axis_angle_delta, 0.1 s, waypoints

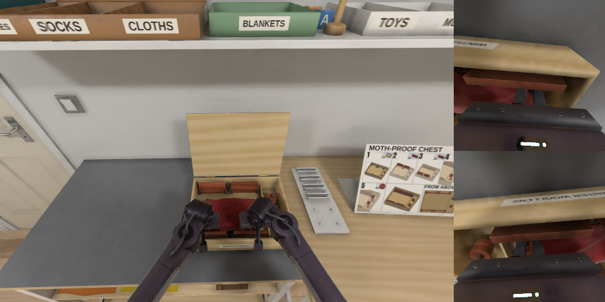R 489 -101 836, 26 0 -97, -2 100 0, 11. L 484 81 837, 26 0 -96, -3 100 0, 13. Base. Head 0 42. Camera 138 0 1548, 74 0 -67, 0 -100 0

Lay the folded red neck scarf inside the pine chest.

right position: 0.0 -0.4 0.0; rotation: -0.68 -0.59 -0.44 0.1; gripper: 2.0
left position: 0.0 0.5 -0.1; rotation: 0.97 0.18 -0.19 0.2; gripper: 2.0
base: 0.0 -0.1 0.0
head: 0.6 0.3
